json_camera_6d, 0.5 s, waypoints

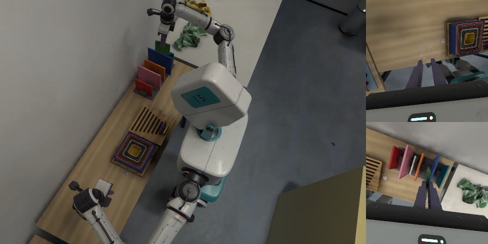R -111 -434 1341, -18 40 90, 24 -87 43, 7. L -313 313 1023, -2 25 97, 40 -89 23, 24. Base. Camera 2172, 10 -43 -90
{"right": {"position": [-0.111, -0.434, 1.341], "rotation": [-0.955, -0.290, -0.061, 0.237, -0.871, 0.430], "gripper": 0.007}, "left": {"position": [-0.313, 0.313, 1.023], "rotation": [-0.915, -0.394, 0.084, 0.403, -0.886, 0.231], "gripper": 0.024}, "base": [0.000, 0.000, 0.000]}

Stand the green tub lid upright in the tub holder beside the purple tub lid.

{"right": {"position": [-0.115, -0.271, 1.305], "rotation": [-0.926, 0.213, -0.313, -0.328, -0.863, 0.384], "gripper": 0.000}, "left": {"position": [-0.313, 0.313, 1.022], "rotation": [-0.915, -0.394, 0.084, 0.403, -0.886, 0.231], "gripper": 0.024}, "base": [0.000, 0.000, 0.000]}
